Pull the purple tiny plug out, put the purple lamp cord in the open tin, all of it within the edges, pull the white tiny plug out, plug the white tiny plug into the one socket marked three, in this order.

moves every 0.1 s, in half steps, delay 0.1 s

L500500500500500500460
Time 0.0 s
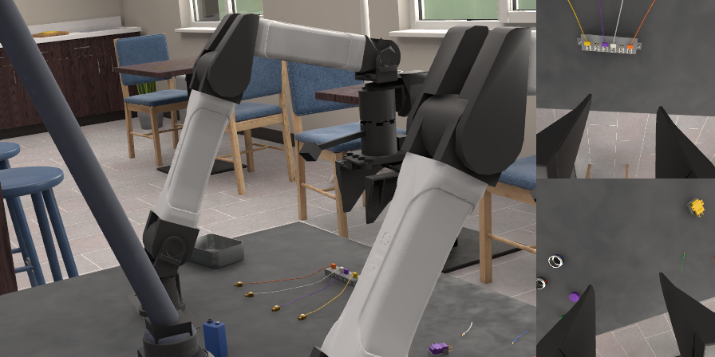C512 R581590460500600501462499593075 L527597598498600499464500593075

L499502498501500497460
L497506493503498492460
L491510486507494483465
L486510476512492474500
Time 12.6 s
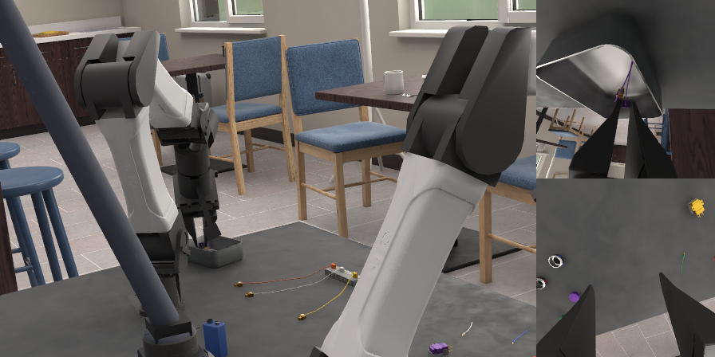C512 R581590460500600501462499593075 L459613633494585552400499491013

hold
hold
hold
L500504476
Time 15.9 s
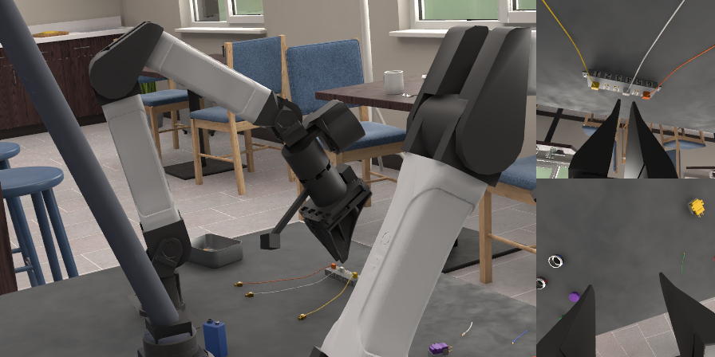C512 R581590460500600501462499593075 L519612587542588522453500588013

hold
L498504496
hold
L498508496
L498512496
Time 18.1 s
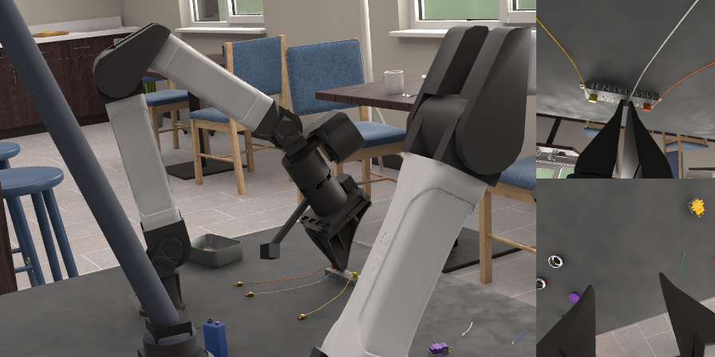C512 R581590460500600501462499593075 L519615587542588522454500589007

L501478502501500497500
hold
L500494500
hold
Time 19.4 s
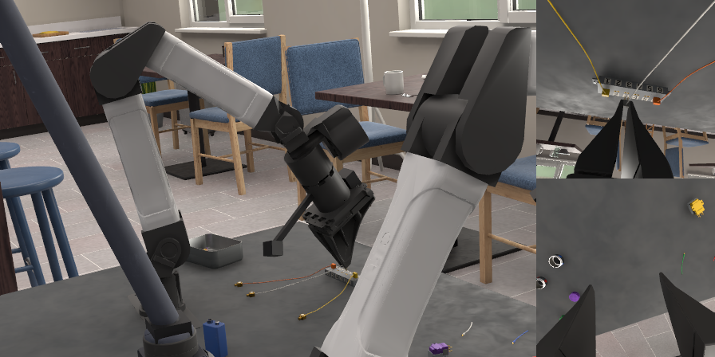C512 R581590460500600501462499593075 L520613584543587523454499589007

L498510501
L500514500
L499514498
hold
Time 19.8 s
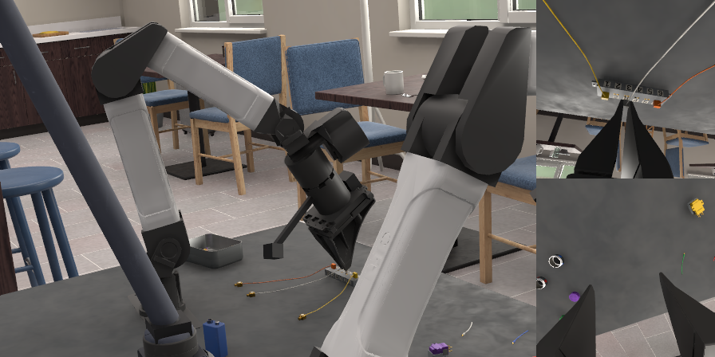C512 R581590460500600501462499593075 L520614584543587523454499589007

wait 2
L500510500
L500514500
L498518501
L498522501500500500500
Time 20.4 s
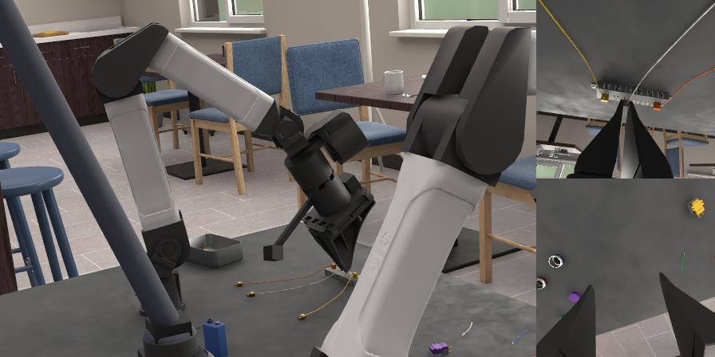C512 R581590460500600501462499593075 L520615585543587523454499589007

L500524500
L501524502
hold
L500524500
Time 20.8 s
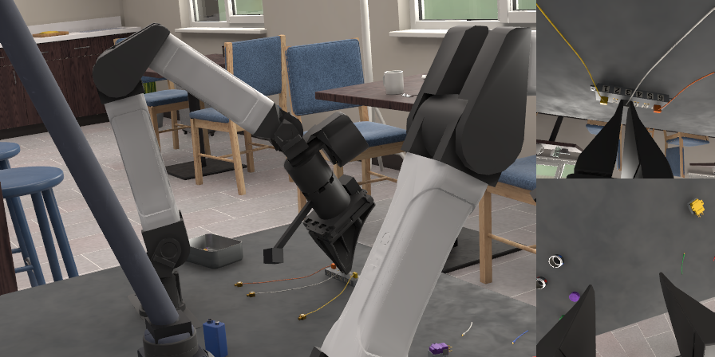C512 R581590460500600501462499593075 L520616585544587524454499589007

hold
hold
L501514502500500500500
L500504500500500500508
L500502500
L501502502
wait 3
L503496501
L504488503
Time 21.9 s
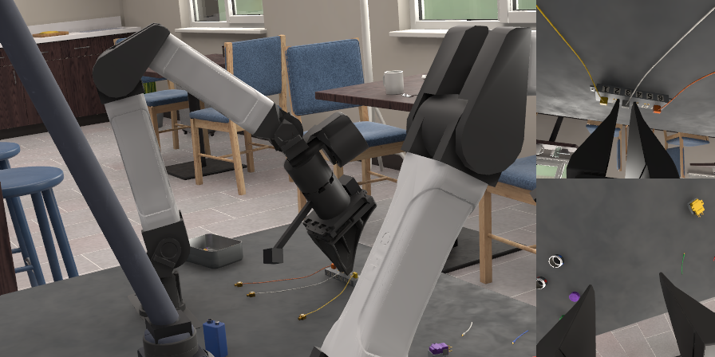C512 R581590460500600501462499593075 L520616585544587524454499589015

L504476503
L505462502501500497540
L504440503501500497540
L502422504501500497540
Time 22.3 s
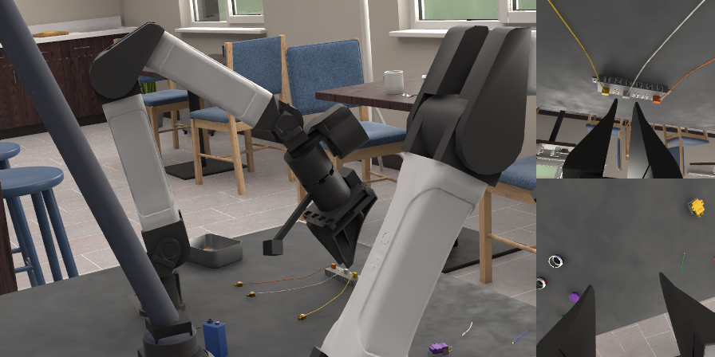C512 R581590460500600501462499593075 L520611585544587524454499589030

L501420502500500500534
L500434500
L497460499
hold
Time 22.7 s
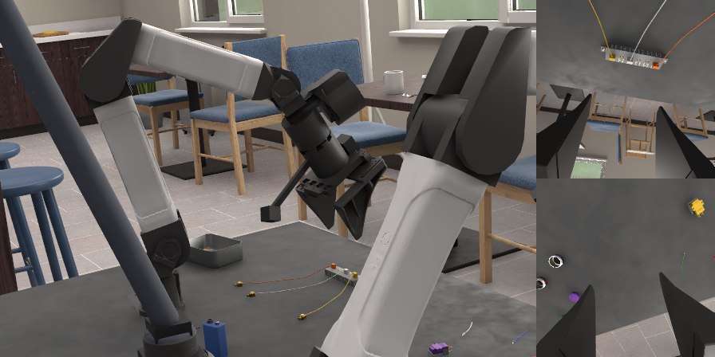C512 R581590460500600501462499593075 L520599585544587524454499589075

hold
hold
hold
hold
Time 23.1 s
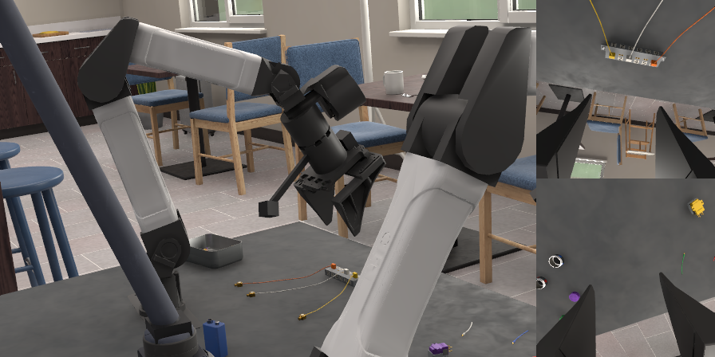C512 R581590460500600501462499593075 L520598585543587524454499589075

hold
hold
hold
hold
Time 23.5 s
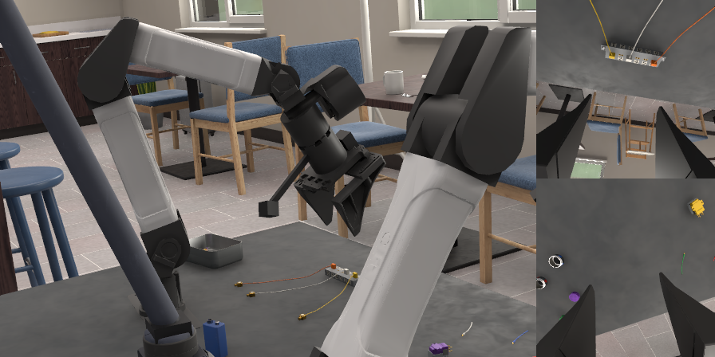C512 R581590460500600501462499593075 L520598585543587524454499589075

done
